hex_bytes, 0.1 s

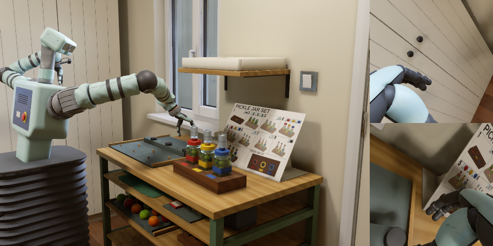R 3 403 1773, 0 100 -1, 100 0 7, 50, tips 13 8 104, 20 70 105, 5 71 105. L -725 180 2167, 0 100 -1, 26 -1 -97, 81, tips 13 10 103, 18 -89 104, 3 -90 105. Base. Camera 525, 0 19 98, 100 1 0

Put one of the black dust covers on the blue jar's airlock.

81280388280080080061F800800800800800800800800800800800800800800800000800800800800800800800800800800800800
